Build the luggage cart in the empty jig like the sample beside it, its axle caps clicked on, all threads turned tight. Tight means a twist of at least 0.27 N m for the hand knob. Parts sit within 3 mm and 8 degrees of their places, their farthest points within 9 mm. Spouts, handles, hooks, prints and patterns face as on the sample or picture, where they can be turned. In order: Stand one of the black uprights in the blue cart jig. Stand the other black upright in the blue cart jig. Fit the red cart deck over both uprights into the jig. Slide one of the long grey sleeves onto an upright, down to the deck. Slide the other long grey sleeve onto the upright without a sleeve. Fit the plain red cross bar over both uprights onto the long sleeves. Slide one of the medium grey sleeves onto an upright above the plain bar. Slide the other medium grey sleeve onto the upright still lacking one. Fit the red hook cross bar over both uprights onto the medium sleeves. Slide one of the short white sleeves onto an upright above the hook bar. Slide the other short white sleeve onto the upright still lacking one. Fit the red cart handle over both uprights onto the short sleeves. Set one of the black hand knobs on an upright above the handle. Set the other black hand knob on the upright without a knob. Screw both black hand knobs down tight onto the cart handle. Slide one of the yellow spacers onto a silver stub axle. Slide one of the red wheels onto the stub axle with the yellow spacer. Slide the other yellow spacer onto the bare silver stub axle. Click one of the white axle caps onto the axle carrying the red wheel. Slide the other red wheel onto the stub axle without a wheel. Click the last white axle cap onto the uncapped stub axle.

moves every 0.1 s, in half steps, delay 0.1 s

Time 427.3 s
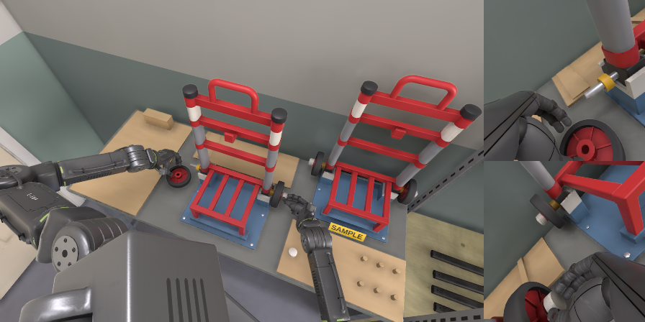C556 R539705347431528567569554548017t513525604i520554605m505555605r491534551l482534546e556683230 L437707379513599495463500407039t512486604i520435606m505435605r492467555l482467550e369633317

R500494494506480515500
Rt500504499i500497499m500495499
hold
hold
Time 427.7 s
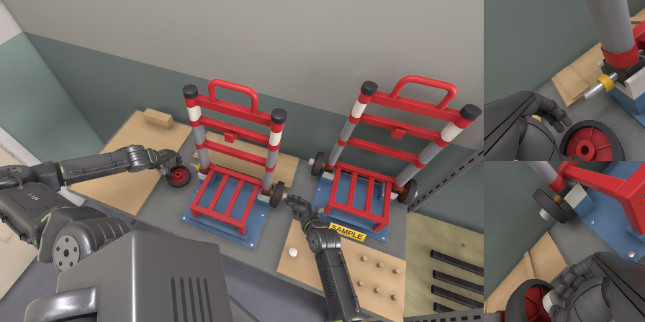C556 R540705346424521561561557556014t513528603i520553605m505556606r491534551l482534546e562679230 L437707379513599495463500407039t512486604i520435606m505435605r492467555l482467550e369633317

hold
hold
R500500500504490507500
R506502500505484511500r500500501l500500501
R509506504507478517500
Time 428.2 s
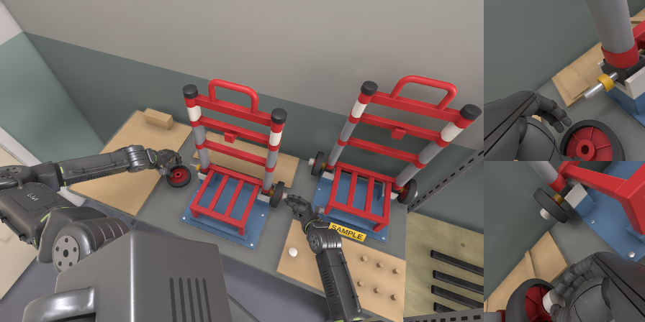C556 R540705345422520559558557557014t513529603i520554605m505557606r491534551l482534546e564678231 L437707379513599495463500407039t512486604i520435606m505435605r492467555l482467550e369633317

R510506506507476517500
R508506508507476517500r500500501l501499501
R506504507508478514500t500502500i500498500m500497499
R505504505507482513500
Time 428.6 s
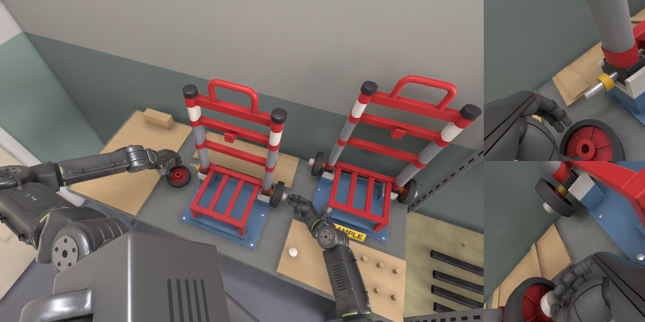C556 R541706346414512550547560565010t513529603i520551604m505552605r492534552l482534547e565676234 L437707379513599495463500407039t512486604i520435606m505435605r492467555l482467550e369633317

R503502503505488511500
R501502502503492505500
Rt500504499i500498500m500498500
R500500500t500505499i500497500m500497500
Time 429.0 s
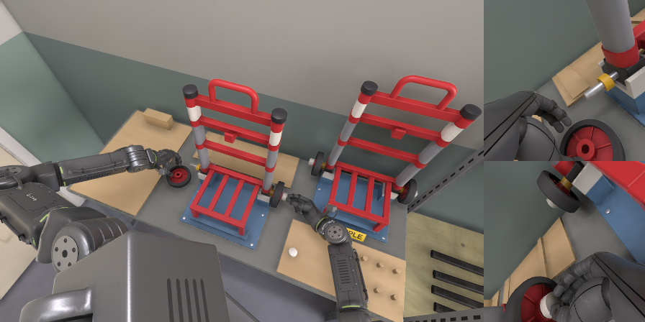C556 R542706347410504543537561571008t513529603i520549604m505551604r492534552l482533547e562677238 L437707379513599495463500407039t512486604i520435606m505435605r492467555l482467550e369633317

R500498500500500500500t501507498m500497499
Rt501508498i499496499m500496499
Rt500504499i499498500m500498500r500500499l500501499
R494500500t500501500i500499500m500500501
